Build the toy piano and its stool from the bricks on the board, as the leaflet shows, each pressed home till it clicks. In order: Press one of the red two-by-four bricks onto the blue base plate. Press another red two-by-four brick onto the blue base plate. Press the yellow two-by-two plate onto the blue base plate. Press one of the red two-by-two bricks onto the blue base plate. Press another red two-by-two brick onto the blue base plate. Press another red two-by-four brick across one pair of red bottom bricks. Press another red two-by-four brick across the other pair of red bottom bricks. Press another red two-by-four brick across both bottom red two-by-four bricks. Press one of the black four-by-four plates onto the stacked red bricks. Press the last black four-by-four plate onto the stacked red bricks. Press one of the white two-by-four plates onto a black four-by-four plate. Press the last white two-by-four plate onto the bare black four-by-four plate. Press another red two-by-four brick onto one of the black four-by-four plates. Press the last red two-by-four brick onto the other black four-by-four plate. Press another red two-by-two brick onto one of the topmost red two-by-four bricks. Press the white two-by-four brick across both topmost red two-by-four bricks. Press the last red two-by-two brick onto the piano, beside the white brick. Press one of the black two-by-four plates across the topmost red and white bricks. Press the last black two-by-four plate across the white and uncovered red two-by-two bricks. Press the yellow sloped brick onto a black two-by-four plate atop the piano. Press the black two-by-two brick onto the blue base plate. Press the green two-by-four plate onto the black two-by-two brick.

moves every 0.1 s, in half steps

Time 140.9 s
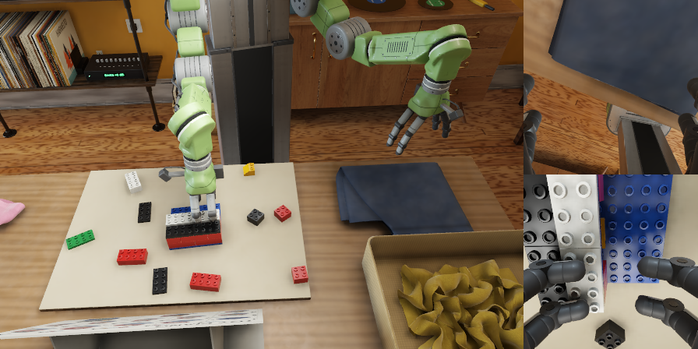C545 R462689415500600495489505599039t518474626i518529630m482528630r482474626e452642491 L598669455500600500409499458126t518574647i518426647m482426647r482574647e557630515

Rr500495507
Rt501493507r500494508
Rt501492508r500493508
R497536510t501492509r500492509
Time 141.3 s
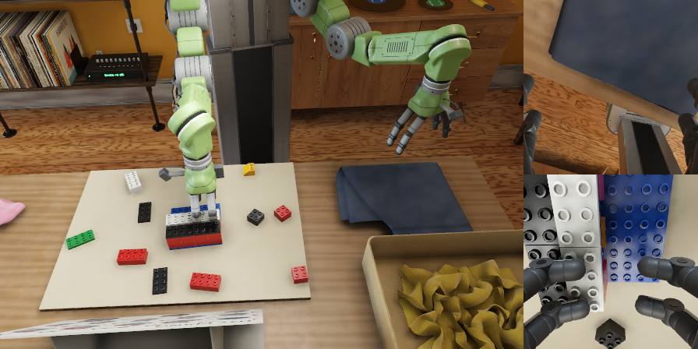C545 R462688415500600495489505599039t519474628i518529630m482528630r482474628e452642492 L598669455500600500409499458126t518574647i518426647m482426647r482574647e557630515

R497518508t500491509r500491509
R497500506
R498494502t500493506r500492506
R498490498t500494503
